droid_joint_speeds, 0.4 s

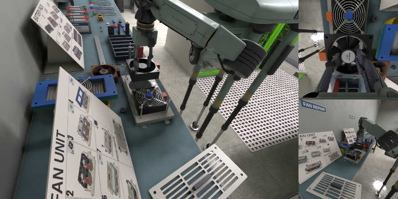R joints -76 114 60 116 55 104 -141, 576 62 145, 0 1 -100, 100 1 0, 44. Torso joints 567. Base. Camera 768 623 513, -29 -65 -70, -94 31 9

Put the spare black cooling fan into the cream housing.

[0.00, -0.07, 0.11, 0.14, 0.09, -0.13, -0.03, 0.71, 0.000, 0.000, 0.000, 0.000]
